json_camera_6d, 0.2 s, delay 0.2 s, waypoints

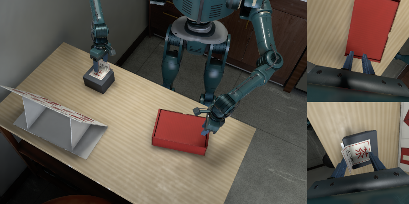R -267 -183 1593, -12 70 71, -48 58 -65, 65. L 218 118 1343, -23 53 82, 22 -79 57, 26. Base. Camera 1314, 1 -57 -82
{"right": {"position": [-0.267, -0.183, 1.593], "rotation": [0.869, 0.418, -0.266, -0.481, 0.584, -0.654], "gripper": 0.065}, "left": {"position": [0.218, 0.118, 1.343], "rotation": [-0.947, -0.313, -0.068, 0.219, -0.788, 0.575], "gripper": 0.026}, "base": [0.000, 0.000, 0.000]}

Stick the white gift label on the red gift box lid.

{"right": {"position": [-0.264, -0.187, 1.601], "rotation": [0.869, 0.417, -0.267, -0.483, 0.597, -0.640], "gripper": 0.023}, "left": {"position": [0.218, 0.118, 1.342], "rotation": [-0.949, -0.309, -0.065, 0.220, -0.794, 0.567], "gripper": 0.026}, "base": [0.000, 0.000, 0.000]}
